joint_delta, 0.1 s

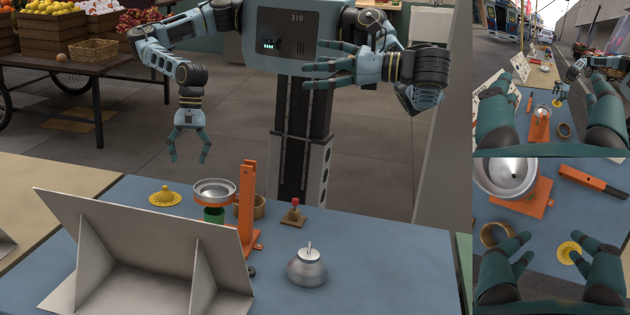R joints 68 43 -85 110 -120 74 -52, 477 -113 176, 25 11 -96, 50 -87 3, 57, tips 18 -37 131, 19 37 131, -19 38 131, -19 -37 131. L joints 49 42 -10 71 -53 92 -141, 546 245 494, 10 -99 -7, -97 -12 19, 112, tips 19 66 131, 19 -66 131, -19 -66 131, -19 66 131. Torso joints 834. Base. Camera 1520 564 719, -82 -42 -40, -47 88 3

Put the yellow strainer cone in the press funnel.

R438619486599416475654496t500502500i500496500m500496499r500505500 L500500500501500499500500
